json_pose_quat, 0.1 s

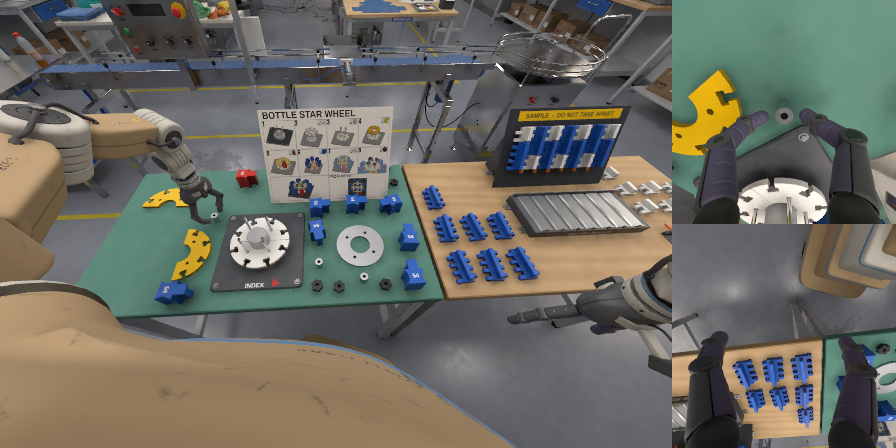R 294 -346 171, 0 0 -100, -18 98 0, 126, tips 0 -74 146, 0 74 147. L 401 544 36, 0 0 -100, 99 -16 0, 36, tips 0 26 146, 0 -26 146. Base. Head 17 54. Camera 87 22 621, 55 17 -82, 30 -96 0
{"right": {"position": [0.294, -0.346, 0.171], "rotation": [0.001, 0.092, -0.996, -0.001], "gripper": 0.126, "thumb": [0.000, -0.074, 0.146], "index": [0.000, 0.074, 0.147]}, "left": {"position": [0.401, 0.544, 0.036], "rotation": [0.002, -0.763, -0.646, 0.000], "gripper": 0.036, "thumb": [0.000, 0.026, 0.146], "index": [0.000, -0.026, 0.146]}, "base": [0.000, 0.000, 0.000], "head": [0.300, 0.950]}

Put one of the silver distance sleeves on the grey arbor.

{"left": {"position": [0.402, 0.544, 0.028], "rotation": [0.001, -0.763, -0.646, -0.002], "gripper": 0.015, "thumb": [0.000, 0.016, 0.146], "index": [0.000, -0.016, 0.146]}}
